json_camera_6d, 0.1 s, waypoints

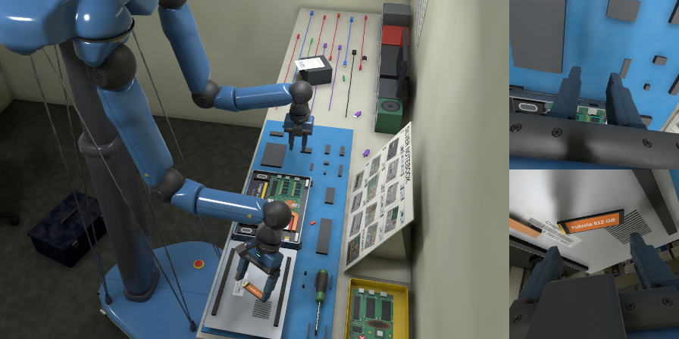R -4 313 1422, -27 88 39, 74 45 -50, 84. L 150 -81 1829, 1 74 67, 98 13 -16, 32. Base. Camera 1259, -1 -74 -67
{"right": {"position": [-0.004, 0.313, 1.422], "rotation": [0.616, -0.148, 0.774, 0.739, 0.448, -0.503], "gripper": 0.084}, "left": {"position": [0.150, -0.081, 1.829], "rotation": [0.203, -0.660, 0.723, 0.979, 0.130, -0.156], "gripper": 0.032}, "base": [0.000, 0.000, 0.000]}

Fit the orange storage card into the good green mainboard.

{"right": {"position": [-0.003, 0.316, 1.424], "rotation": [0.613, -0.146, 0.777, 0.743, 0.442, -0.503], "gripper": 0.084}, "left": {"position": [0.150, -0.081, 1.829], "rotation": [0.203, -0.660, 0.723, 0.979, 0.126, -0.160], "gripper": 0.032}, "base": [0.000, 0.000, 0.000]}
